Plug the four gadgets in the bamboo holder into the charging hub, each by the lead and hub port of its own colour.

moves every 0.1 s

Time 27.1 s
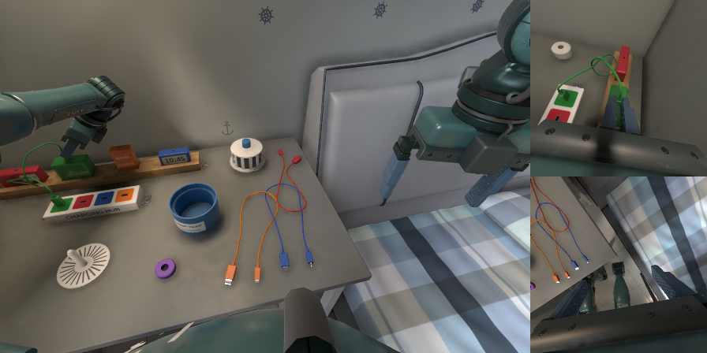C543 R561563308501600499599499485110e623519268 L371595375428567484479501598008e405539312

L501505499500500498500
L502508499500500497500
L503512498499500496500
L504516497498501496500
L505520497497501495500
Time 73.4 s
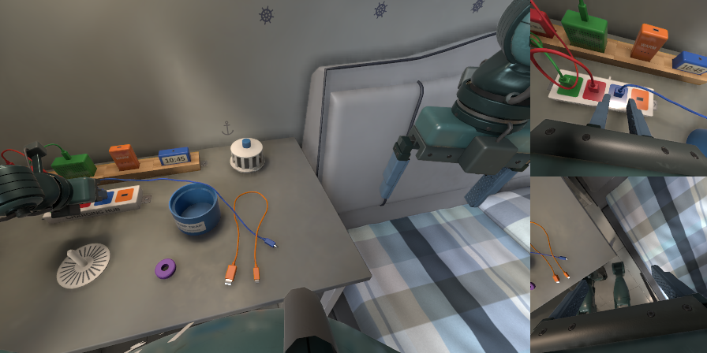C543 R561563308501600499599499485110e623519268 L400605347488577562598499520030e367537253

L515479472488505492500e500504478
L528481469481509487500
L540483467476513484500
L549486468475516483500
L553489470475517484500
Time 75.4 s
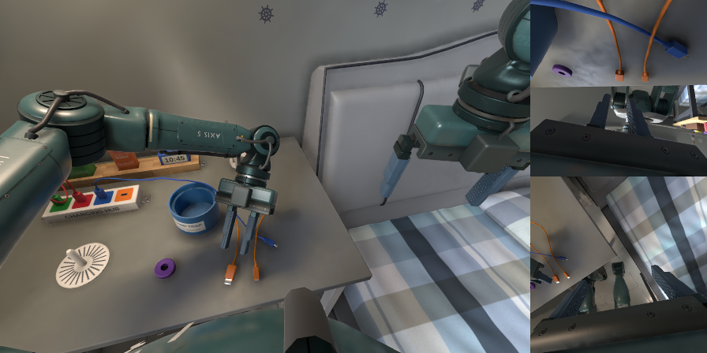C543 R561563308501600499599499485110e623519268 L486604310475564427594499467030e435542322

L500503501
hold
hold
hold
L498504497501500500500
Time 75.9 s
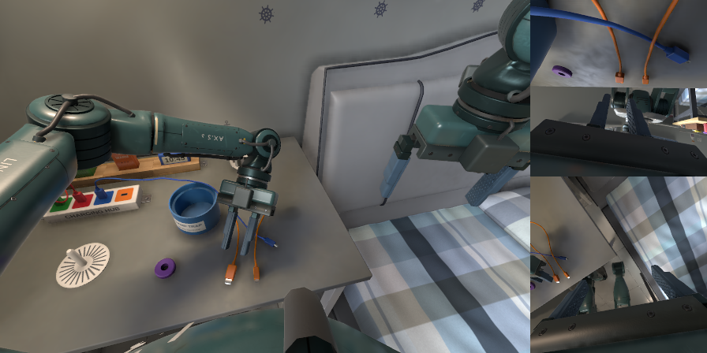C543 R561563308501600499599499485110e623519268 L486605310475563427594500467030e436543322

L497510494
L495516490501500500500
L494520488e494506498
L495520490e496506498
L497518494
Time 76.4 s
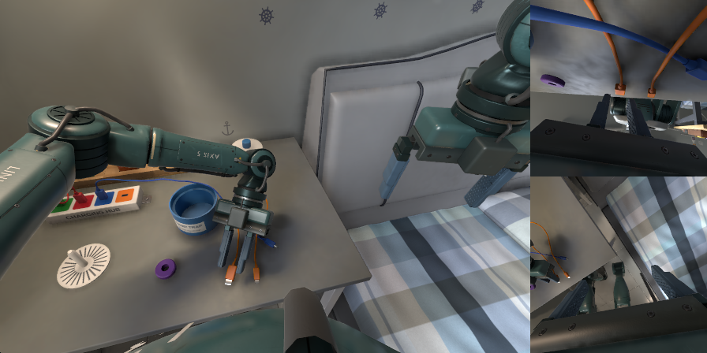C543 R561563308501600499599499485110e623520268 L484615305475564427594500467030e434546322

L499515496
L499511497
hold
L500502500
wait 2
L500501500501500499500
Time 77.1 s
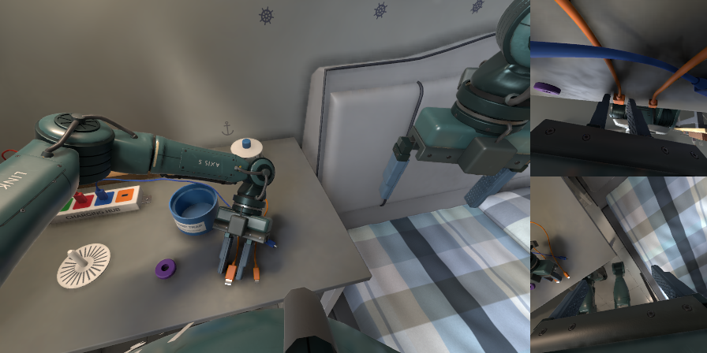C543 R561563308501600499599499485110e623520268 L483618304474564427594500467030e434549321

hold
hold
L500500500500500500471
hold
hold
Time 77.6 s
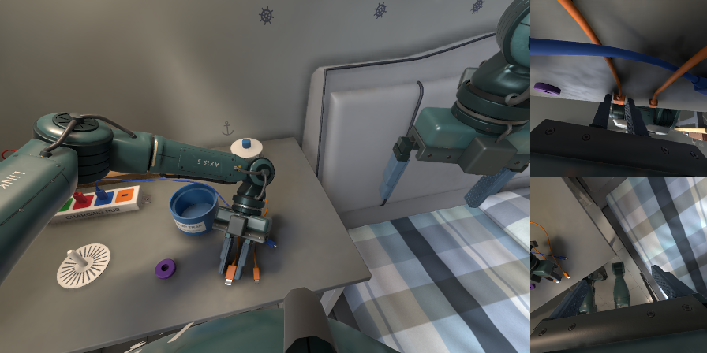C543 R561563308501600499599499485110e623520268 L483618304475564428594500467021e434549321

hold
hold
hold
hold
hold
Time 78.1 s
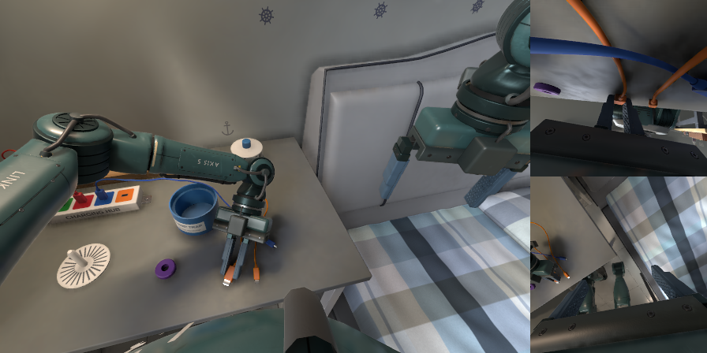C543 R561563308501600499599499485110e623520268 L483618304475564428594500467017e434549321

L500494500
L500488500
L500482500
L499479501501500500500
L496474501505499499500
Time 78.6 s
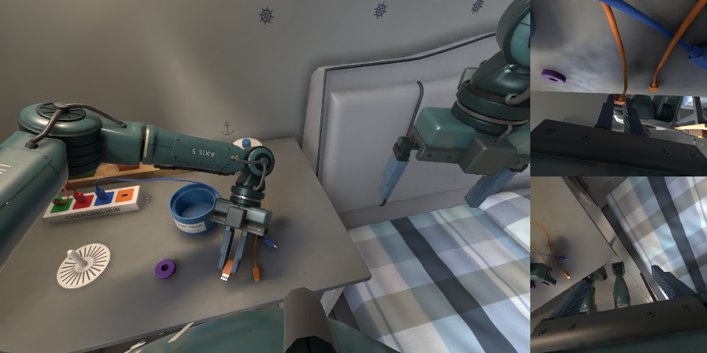C543 R561563308501600499599499485110e623520268 L483610304475566429594500467017e432545321

Re500500500 L491470504511497499500e476470497
L478469509519494498500e461463490
L466472514524492497500e445463480
L457479519527492496500e440469471
L453487522528492497500e443478465
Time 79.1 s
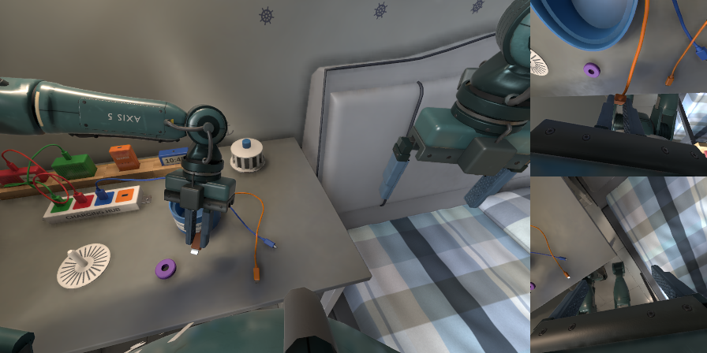C543 R561564308501600499599499485110e623520268 L467596311487590458598505480017e409528314

L451493524527491498500e444487459
L451497525527491498500
L450500527527491499500
L450501527527491499500
L450503528527492500500
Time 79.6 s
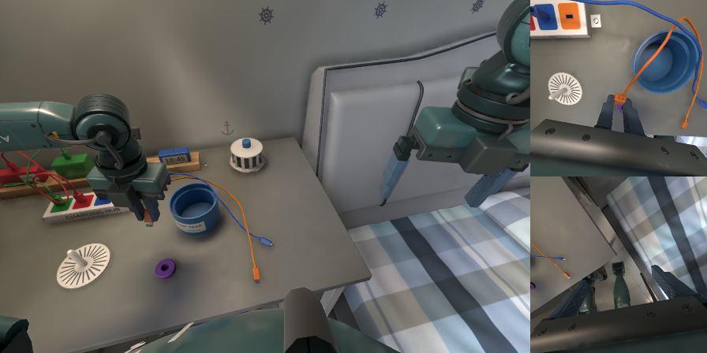C543 R561563308501600499599499485110e623519268 L441595325494600506600506500017e381527289

L450505529528492500500
L451508531529491500500
L453508532529491500500
L459509531527492501500
L466509528525493501500
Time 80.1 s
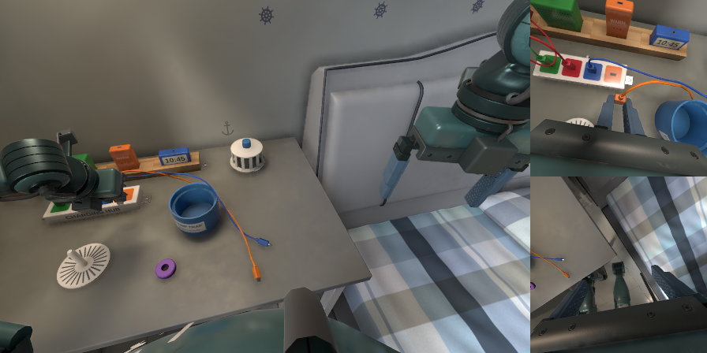C543 R561563308501600499599499485110e623519268 L417600342489585552598502518017e369537264

L479507521518495501500
L490505514511497500500
L498503507505499500500
L500502502
hold
hold
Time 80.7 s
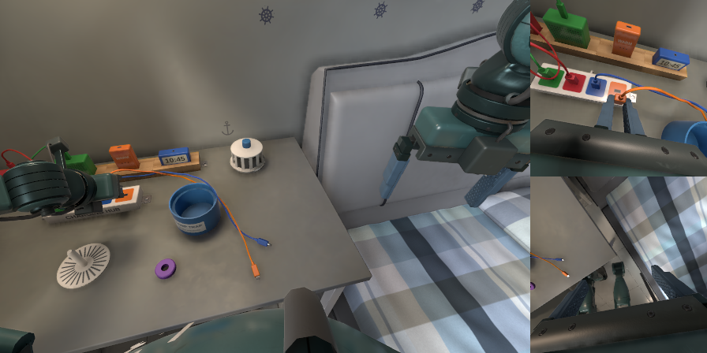C543 R561563308501600499599499485110e623519268 L413601347487576563598499521017e369538261

hold
L498502505
L497504510
L496506516
L496508518
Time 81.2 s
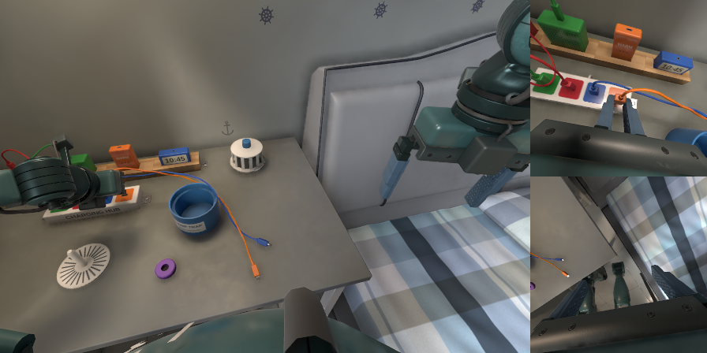C543 R561563308501600499599499485110e623519268 L412603352487576563598499521017e369538264

L497509513500500499500
L498509506
L499506502
hold
hold
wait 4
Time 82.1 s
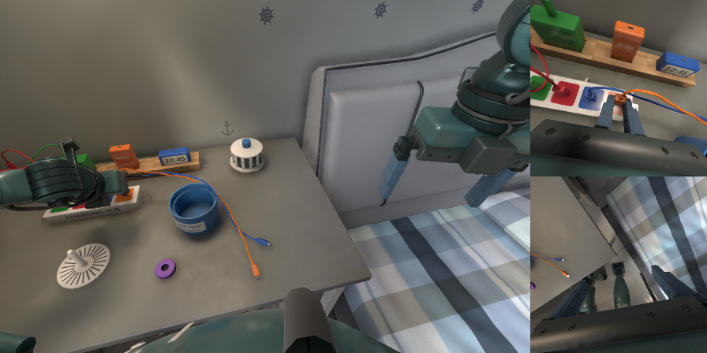C543 R561563308501600499599499485110e623519268 L411607354488576563598498521017e370538268

L500500499501499501500
L500501498
L500504499
L500506500500499500500
L500506499499499500500
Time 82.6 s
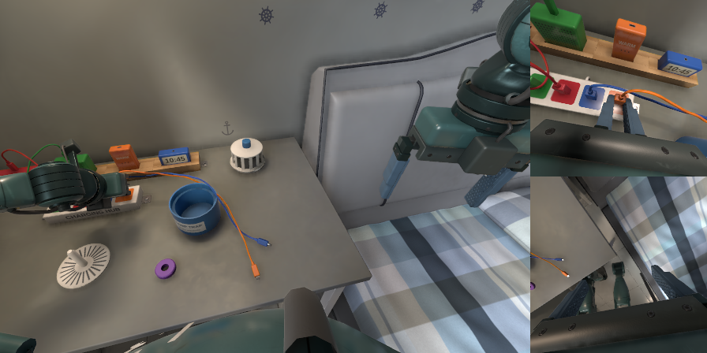C543 R561563308501600499599499485110e623519268 L411608354486576564597499522017e371538269

L500506497
L499510495497499499500
L499515492496499499500
L498519490494499499500
L498520488493499500500
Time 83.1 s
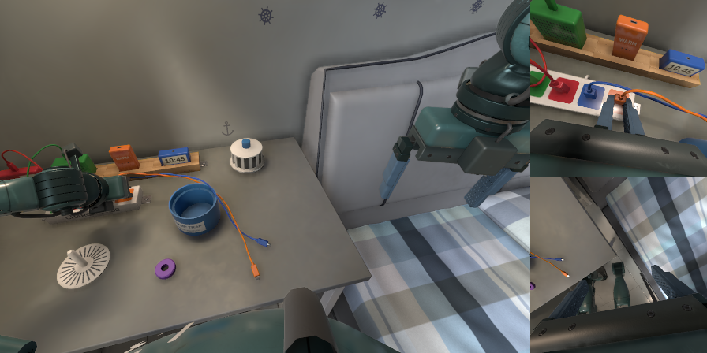C543 R561563308501600499599499485110e622520268 L411610354486575565597499523017e370538269

L498521488
hold
hold
L498516489
L499510492495499499500
L499505496497500499500
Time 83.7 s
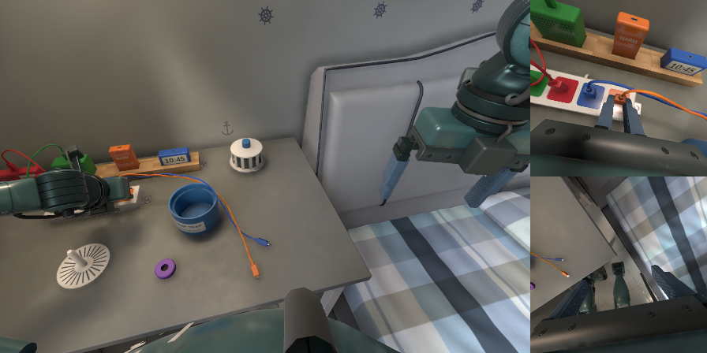C543 R561564308501600499599499485110e623519268 L411610354485575564597499523017e371538270

L500501499499500499500
L500498501500500500500
hold
hold
hold
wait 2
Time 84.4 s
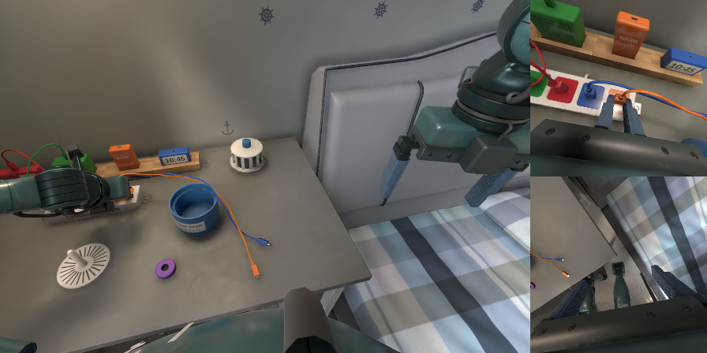C543 R561563308501600499599499485110e623519268 L411610354486576564597499523017e371538270

L500499500500500500513
hold
L499501499
hold
hold
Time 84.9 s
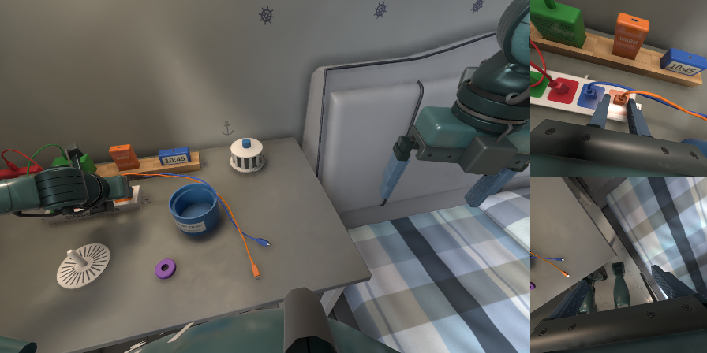C543 R561563308501600499599499485110e623519268 L411610354486576564597499523030e371538269

hold
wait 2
L501495495
L502490490
L504484486
L505480484
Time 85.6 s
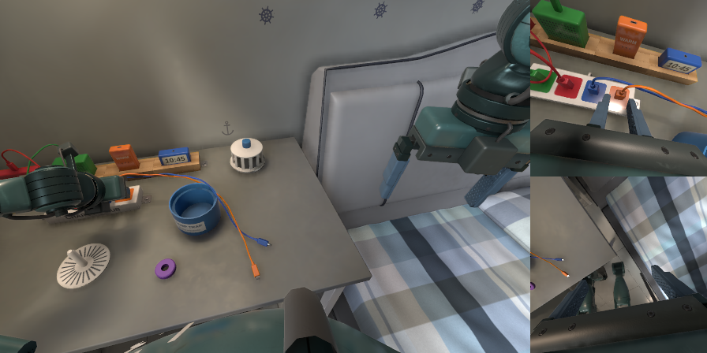C543 R561563308501600499599499485110e623519268 L412606350486576564597499523030e370538266

L510476480495500498500
L517473477489500496500
L530474475483499495500
L542478472479499494500
L551484472476499493500e514483542
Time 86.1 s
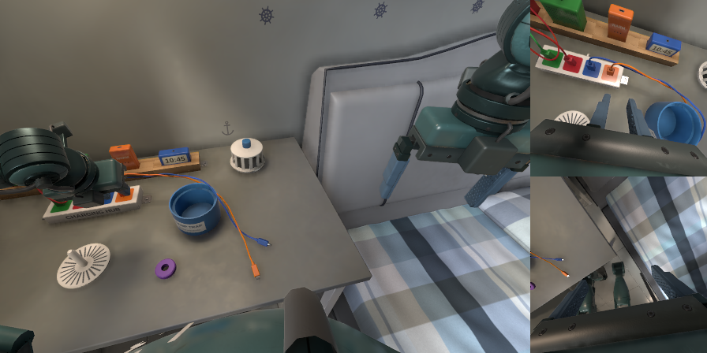C543 R561563308501600499599499485110e623519268 L424593338491589545597498524030e370536267

L555490474475498492500e518479549
L557494476475498493500e525480553
L559499477475498493500e531485553
L559502479475499492500e535488549
L560504481474498491500
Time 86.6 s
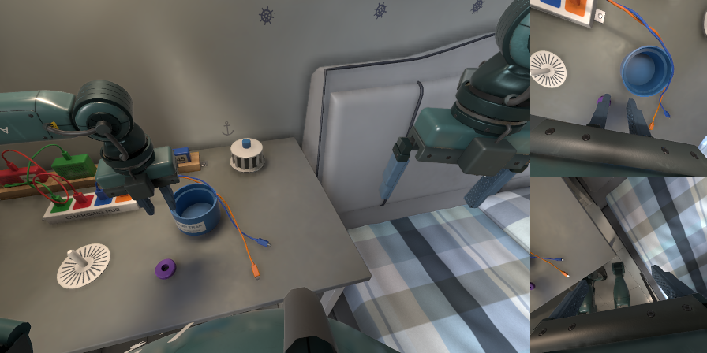C543 R561564308501600499599499485110e623520268 L454591324503600501596497528030e384527293

L559506482474498491500
L559509483474498492500
L558513484474498491500
L556517486473498491500e542524530
L549522488473498491500e540529524
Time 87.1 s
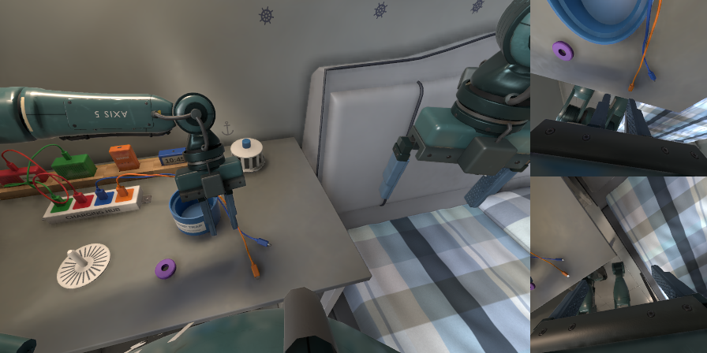C543 R561564308501600499599499485110e623520268 L485596315517587454594499533030e407534313

L539524491476498492500
L523522495482498493500
L510516498489499495500
L502510500
hold
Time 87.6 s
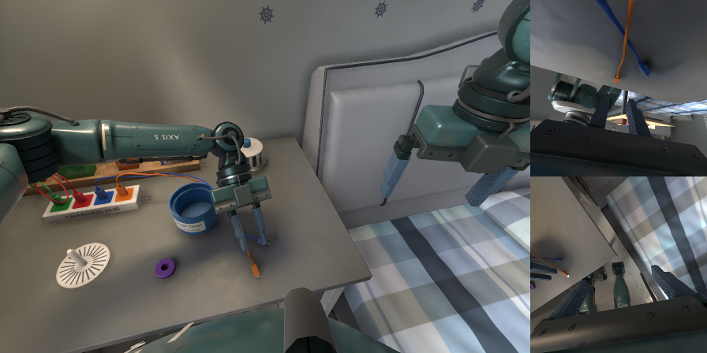C543 R561563308501600499599499485110e623519268 L496605312526568432593500536030e418546317

L500500500500500500500
hold
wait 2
L500505497500500500494
L500510492
L500516488
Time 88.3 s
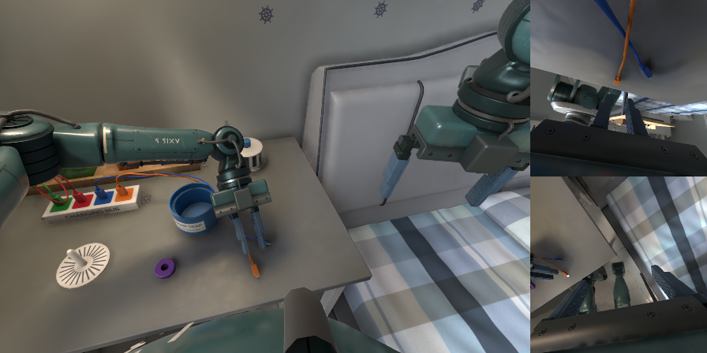C543 R561563308501600499599499485110e623519268 L496607311526568432593500536024e417547317

L500519486
L501520488
L501518492501500501500
L501514496
L500511498
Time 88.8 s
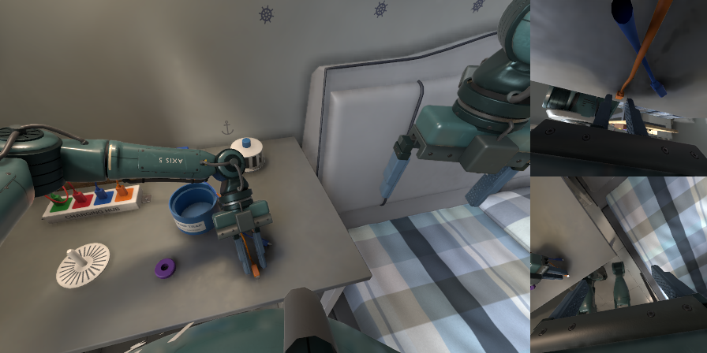C543 R561563308501600499599499485110e623519268 L497616305526569432593500535024e417552316

L500507499
hold
hold
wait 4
L500500500500500499476
L500499500
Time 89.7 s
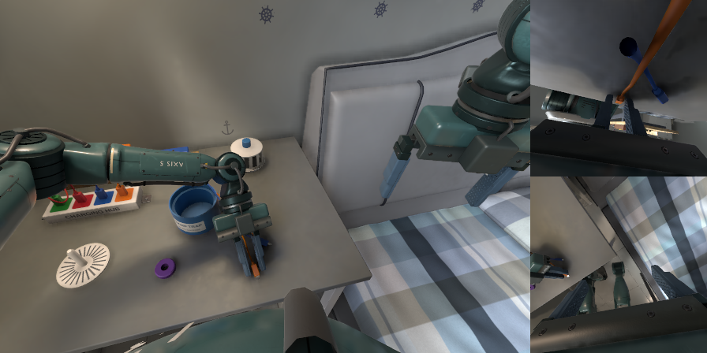C543 R561563308501600499599499485110e623519268 L496618305526569432593500536017e417552316

L501499500
hold
hold
hold
hold
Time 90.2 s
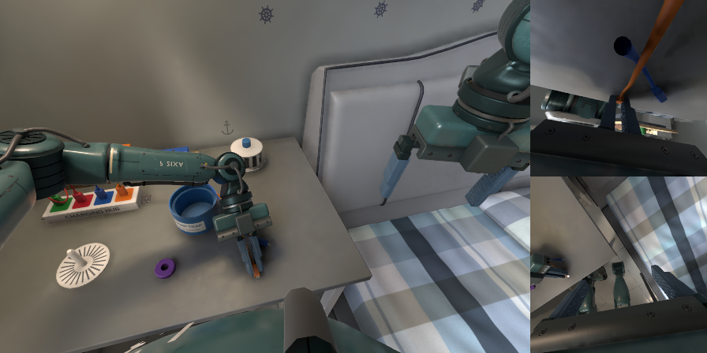C543 R561563308501600499599499485110e623519268 L497618305526569432593500536011e417552316

hold
L500494500
L500488500
L500483500
L500479501501500500500e497486501
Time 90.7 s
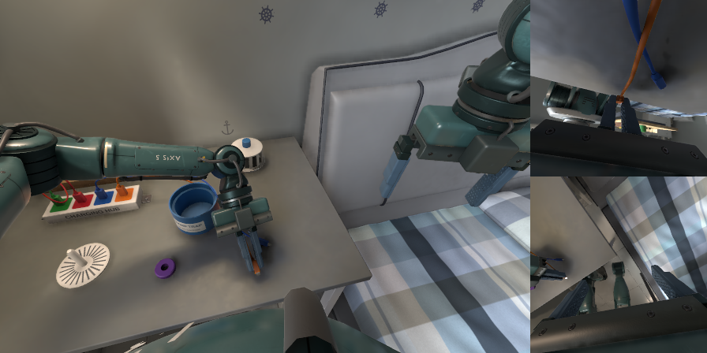C543 R561563308501600499599499485110e623519268 L497612305526569432593499536011e416550316

L499473504505501499500e493480500
L496469509509502497500e489478498
L487466518515502495500e480476493
L478465527519502494500e471473487
L470469532520501494500
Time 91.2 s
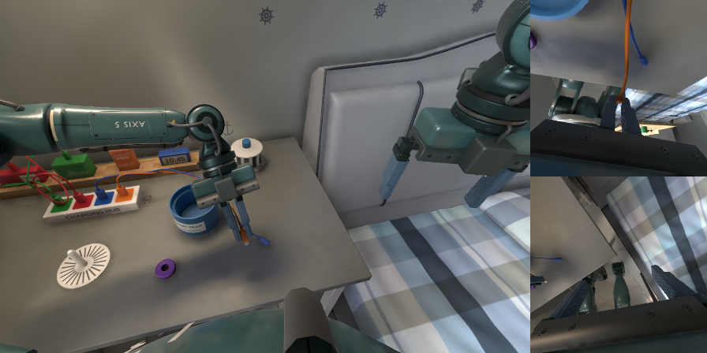C543 R561563308501600499599499485110e623520268 L490595315531581451594484531011e407538313

L465474534520500495500
L462479536519500496500
L460483536519499498500
L459486536518498499500
L458487536518497500500e476493475
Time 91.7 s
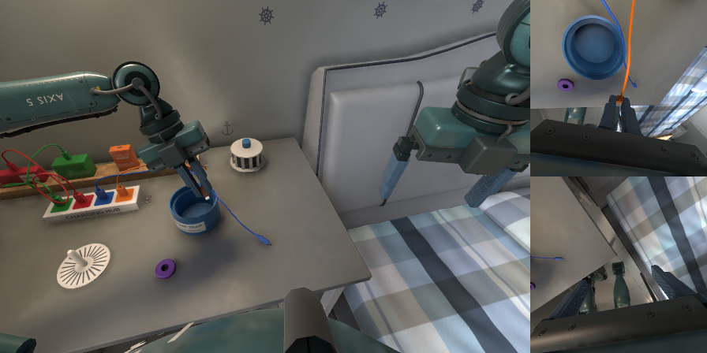C543 R561563308501600499599499485110e623519268 L469585334536591482592468524011e390533301

L457489537518496502500e480492477
L456490536518496503500
L455492537517496504500
L454493536517496506500
L454494536517495508500
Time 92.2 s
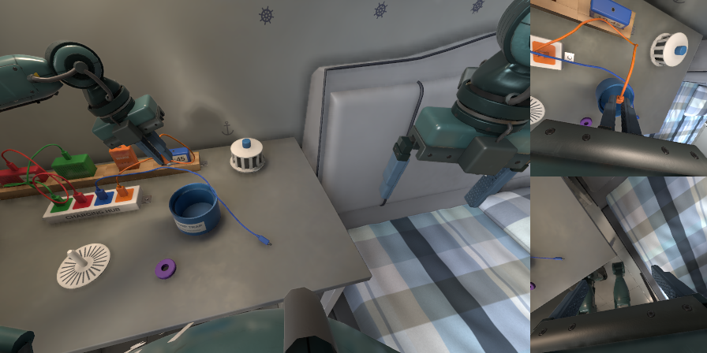C543 R561563308501600499599499485110e623519268 L445581354529594515593468520011e381531289

L452494536517495509500
L452496535517495511500
L451497534518495513500
L451499533518495514500
L450500533518496516500e496499492
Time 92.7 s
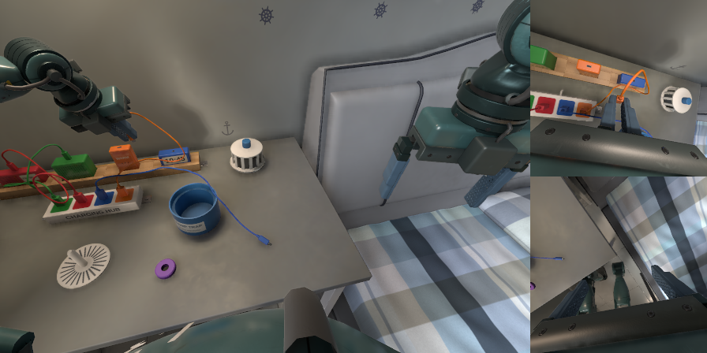C543 R561563308501600499599499485110e623520268 L419579373507588546596482520011e377532283

L453503529518496517500e496501493
L459503523517497516500
L472505513512498513500
L485505506508499509500
hold
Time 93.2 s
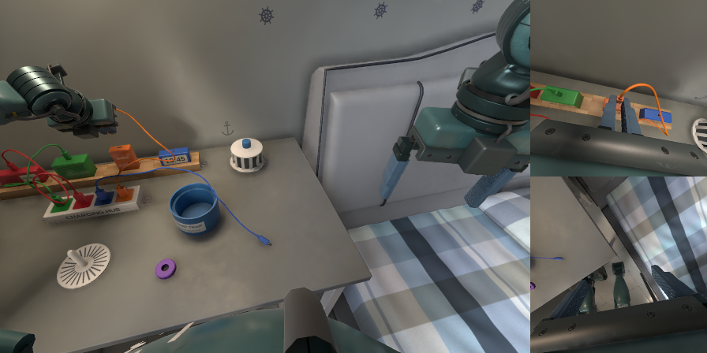C543 R561564308501600499599499485110e623520268 L404581381486574565598500521011e375534280

hold
L500500500
hold
hold
hold
hold
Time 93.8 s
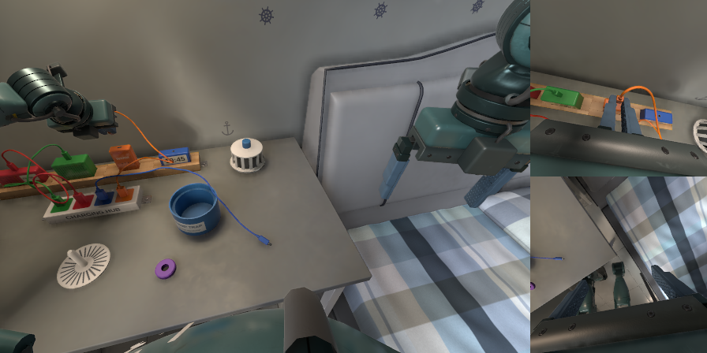C543 R561563308501600499599499485110e623520268 L404581381486574565598500521011e375534280

hold
L500500500501500500500
hold
hold
hold
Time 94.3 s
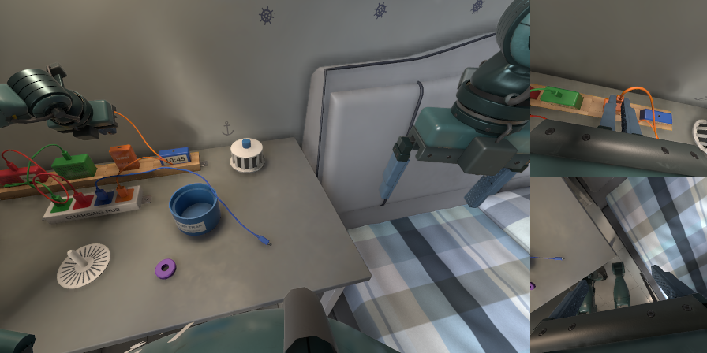C543 R561563308501600499599499485110e623520268 L404581381486574566598500521011e375534280

hold
hold
hold
hold
hold
